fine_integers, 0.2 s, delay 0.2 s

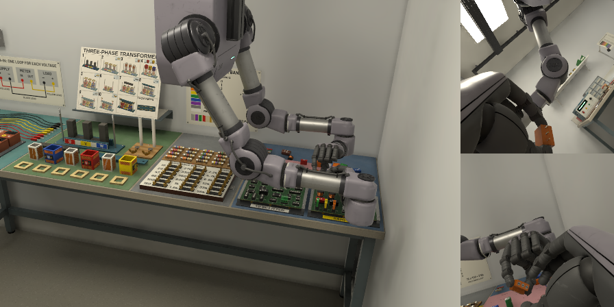R 427 -32 202, -70 58 -42, 41 81 43, 30, tips 15 24 124, 22 69 125, 5 69 125, -11 40 66, -27 38 59. L 395 28 193, -7 -86 -50, 36 44 -82, 9, tips 14 -29 124, 22 -62 125, 5 -45 63, -12 -42 56, -28 -40 51. Base. Camera 472 -1288 844, -25 87 -42, 96 29 3
42748,-3202,20166,-2045,-20725,-7442,2956,1487,2443,12394,2245,6898,12508,500,6901,12522,-1131,4007,6562,-2711,3788,5899,39518,2836,19314,5334,25587,-15003,941,1432,-2874,12385,2175,-6167,12539,500,-4463,6298,-1174,-4248,5587,-2776,-4024,5088,0,0,0

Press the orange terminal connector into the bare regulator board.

43431,-2435,22062,-582,-21483,-9626,2930,1497,2439,12391,2227,6905,12506,500,6907,12519,-1142,4006,6572,-2721,3805,5946,40530,1112,22229,5912,22407,-15777,0,1711,-4121,12104,2078,-5007,12157,500,-4468,6295,-1157,-4206,5616,-2757,-4034,5090,-2,-20,0
